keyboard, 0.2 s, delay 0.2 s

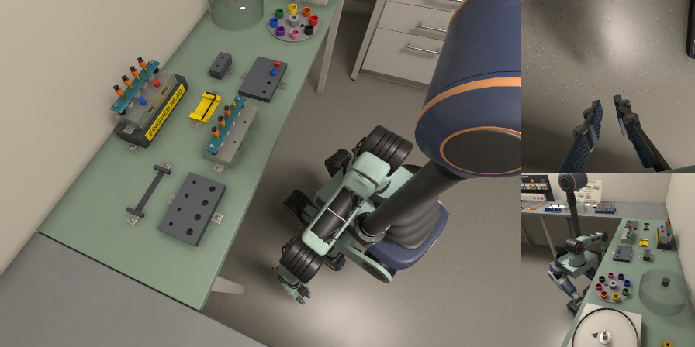R 130 1291 3, 29 90 -33, 74 1 67, 24. Camera 1430, -5 90 44, 100 5 0

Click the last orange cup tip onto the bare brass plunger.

> f8
